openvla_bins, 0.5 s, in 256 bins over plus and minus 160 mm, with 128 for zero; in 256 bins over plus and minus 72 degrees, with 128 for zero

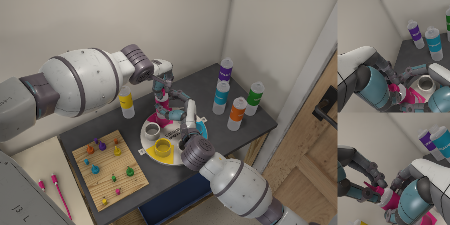R -15 -40 1045, -78 -36 52, 61 -64 47, 39, tips 22 28 153, 34 88 154, 9 88 154. L -24 -75 1005, 2 60 80, -39 74 -55, 16, tips 22 -40 153, 33 -74 154, 9 -78 154. Base. Camera 1757, -1 -59 -81

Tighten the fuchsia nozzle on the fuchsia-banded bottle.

128 128 128 128 128 128 52 128 128 128 128 128 128 128 128 128 127 127 128 129 158 168 1 127 130 129 129 127 128 128 127 129 128 128 128
